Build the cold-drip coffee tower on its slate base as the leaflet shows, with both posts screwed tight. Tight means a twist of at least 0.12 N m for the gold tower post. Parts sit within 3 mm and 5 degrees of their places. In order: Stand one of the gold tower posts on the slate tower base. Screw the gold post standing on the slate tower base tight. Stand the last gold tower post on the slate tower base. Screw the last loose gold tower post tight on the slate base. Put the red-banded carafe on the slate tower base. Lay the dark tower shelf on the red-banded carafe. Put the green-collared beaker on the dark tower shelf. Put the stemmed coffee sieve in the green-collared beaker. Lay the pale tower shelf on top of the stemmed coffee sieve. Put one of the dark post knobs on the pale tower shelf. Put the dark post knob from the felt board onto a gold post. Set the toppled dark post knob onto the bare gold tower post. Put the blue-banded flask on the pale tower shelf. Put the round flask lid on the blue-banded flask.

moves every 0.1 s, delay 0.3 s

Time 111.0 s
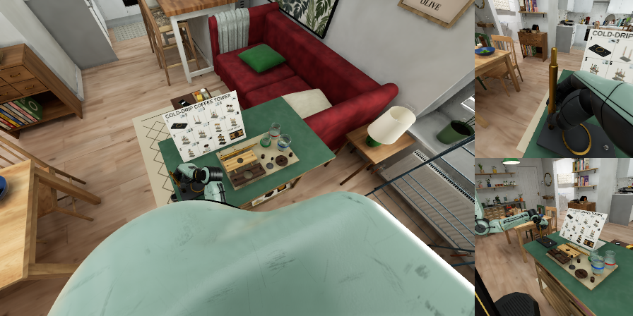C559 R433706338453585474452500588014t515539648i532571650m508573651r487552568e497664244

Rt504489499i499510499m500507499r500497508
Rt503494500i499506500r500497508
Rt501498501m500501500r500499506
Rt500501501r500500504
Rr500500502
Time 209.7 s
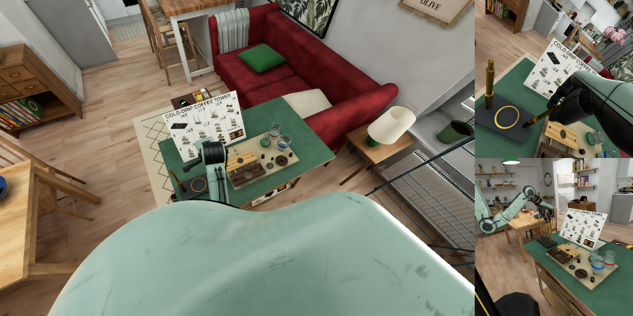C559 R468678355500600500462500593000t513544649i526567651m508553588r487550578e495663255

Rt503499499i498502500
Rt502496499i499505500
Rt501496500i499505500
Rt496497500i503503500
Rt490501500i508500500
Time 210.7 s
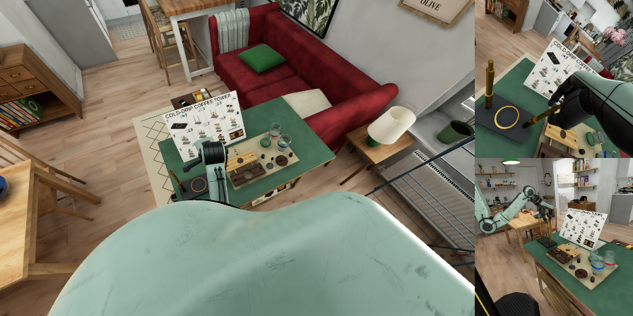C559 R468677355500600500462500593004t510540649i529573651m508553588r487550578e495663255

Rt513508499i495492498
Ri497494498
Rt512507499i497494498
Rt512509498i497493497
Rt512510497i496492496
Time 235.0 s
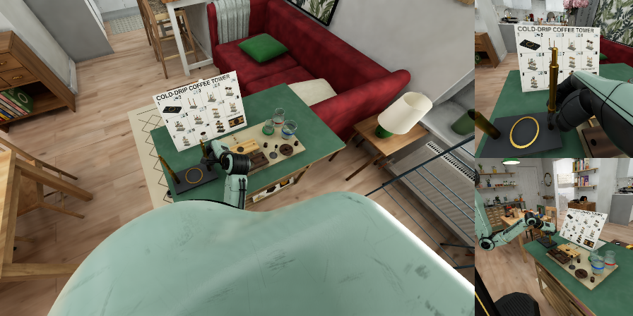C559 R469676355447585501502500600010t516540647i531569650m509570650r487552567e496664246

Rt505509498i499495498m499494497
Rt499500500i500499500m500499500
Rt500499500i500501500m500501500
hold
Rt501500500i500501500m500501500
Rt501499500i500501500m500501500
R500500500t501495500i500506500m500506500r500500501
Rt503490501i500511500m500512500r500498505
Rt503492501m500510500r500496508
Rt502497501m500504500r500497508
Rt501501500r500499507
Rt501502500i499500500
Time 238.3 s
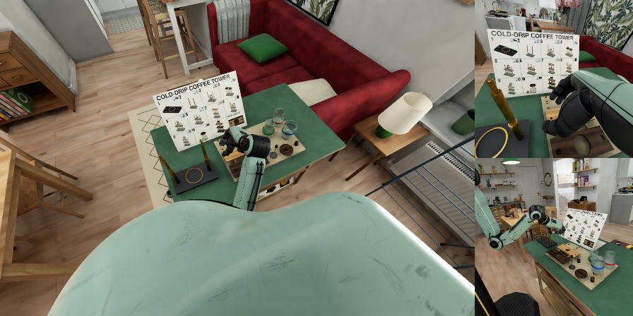C559 R494667370455589503509501600058t519518649i530594650m509595650r487548579e501662266

R538502537500506492500
R538502537500506491500
R537501537499506491500
R537501537499505492500
R537502537499505492500
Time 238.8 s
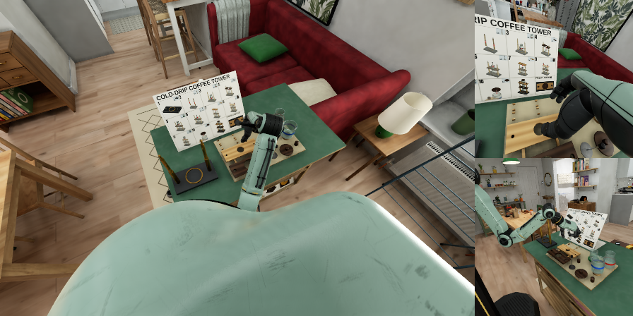C559 R516668390469595505518501598062t519515649i530596650m509596650r487548579e509655285

R537502537499506492500
R537502537499506491500
R537502537499505491500
R536502536499505492500
R535502535499505492500
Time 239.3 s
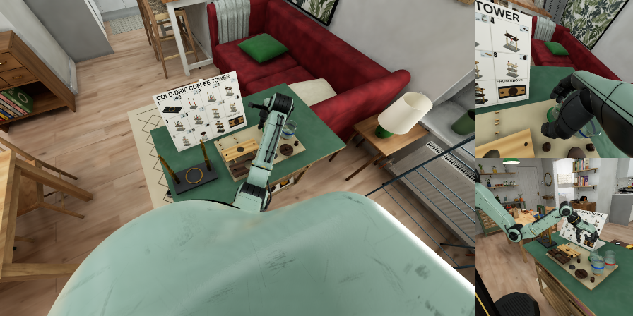C559 R537670411483599503528502596062t519515649i530596650m509596650r487548579e516644303

R533501533499505493500
R529501530499505493500
R522501523500504494500
R515501516501502496500
R508500508501501497500
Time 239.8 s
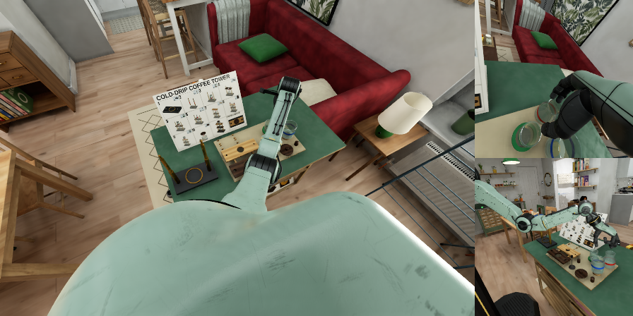C559 R557671430496600499537502593062t519515649i530596650m509596650r487548579e523627321

hold
hold
hold
hold
R499501500
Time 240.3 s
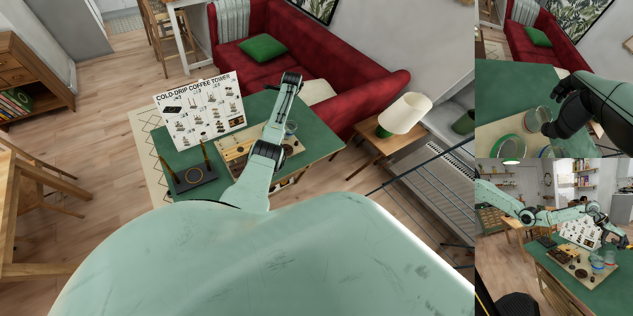C559 R561671434500600500539500592062t519515649i530596650m509596650r487548579e524621325

hold
hold
R500500500
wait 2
R500508500
R499515500
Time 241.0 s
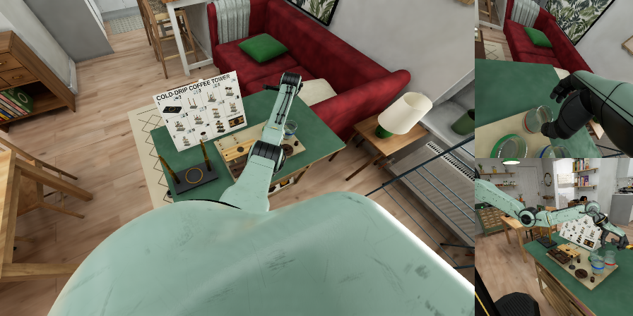C559 R561671434500600500539500592062t519515649i530596650m509596650r487548579e524622324

R499517499
R500516500
R500515499
R500512499
R500510500
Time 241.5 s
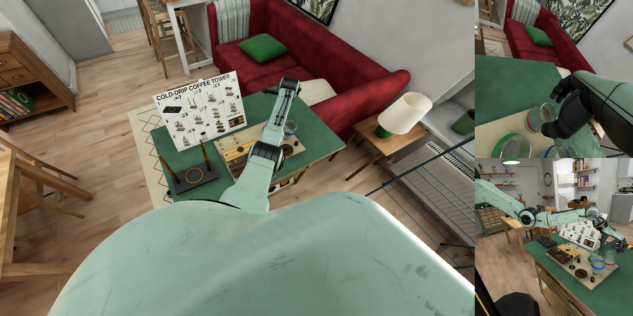C559 R561677434500600500538500592062t519515649i530596650m509596650r487548579e524622324

R500508500
R499504500
R499502500
hold
hold
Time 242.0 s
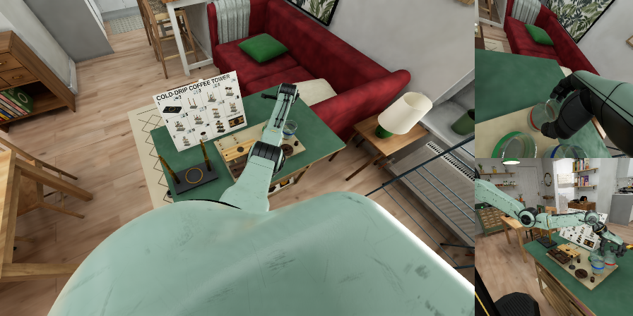C559 R561683434500600500539500592062t519515649i530596650m509596650r487548579e524622324

hold
hold
R500499499
R501499499
hold
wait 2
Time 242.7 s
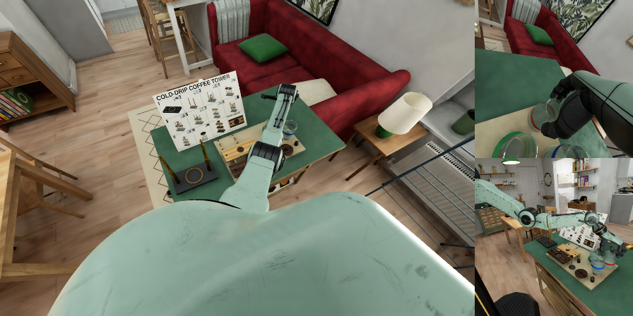C559 R561683434500600500539500592062t519515649i530596650m509596650r487548579e524623324

Rt500505500i500497500m500496500
Rt500507500i500495500m500495500
Rm500495500
Rt500504500i500495500m500495500
Rt500504500i500495500m500495500
Ri500495500m500495500
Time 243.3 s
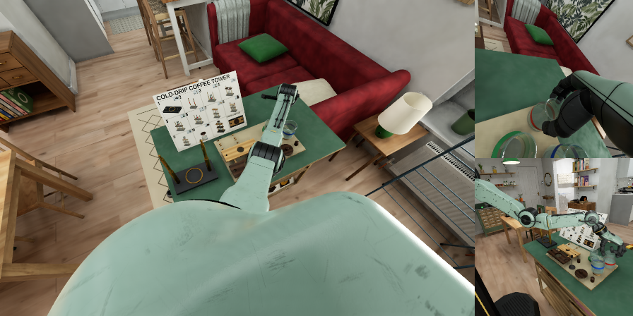C559 R561683434500600500539500592052t519521649i530592650m508592650r487548579e524622324

Rt500499500i500499500m500499500
Rt501504499i500498499m500498499
Rt501510498i500496499m500496498r500500497
Rt501514498i500494499m499494498r500500496
Rt501512498
Rt501512498i499493499m500494499r500500497
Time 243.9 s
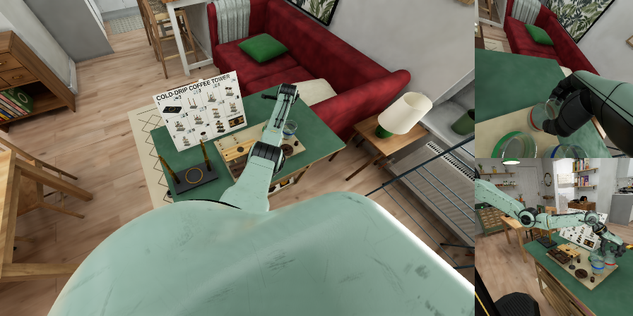C559 R561684434500600500539500592045t519523648i531588650m508588650r487549579e524622324

Rr500500497
Rr500500497
Ri499494499r500501497
R499494500r500501497
R499485500
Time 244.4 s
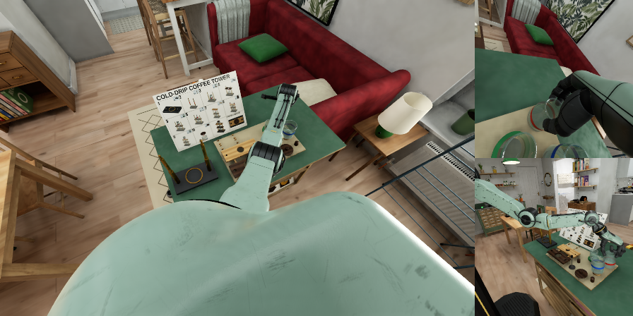C559 R561684434500600500539500592044t520524648i531587650m508587650r487549573e524622324

R500474500t500512498r500501497
R499465499500500501500
R495458497
R489453495500498500500r500502499
R481452491499496500500
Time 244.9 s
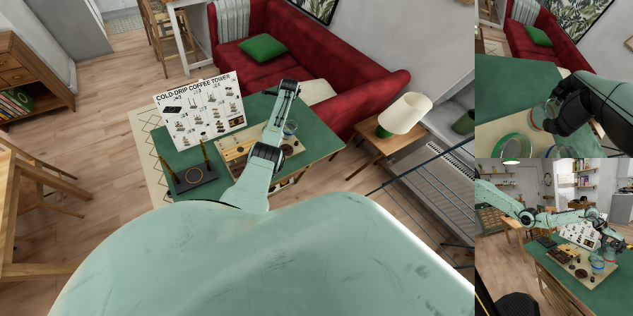C559 R561673434500600500539500592044t519524648i531587650m508587650r487550569e524623323

R473455487499495500500
R466462484499494500500
R459471481499493500500
R456477478499493500500
R453483477499492501500
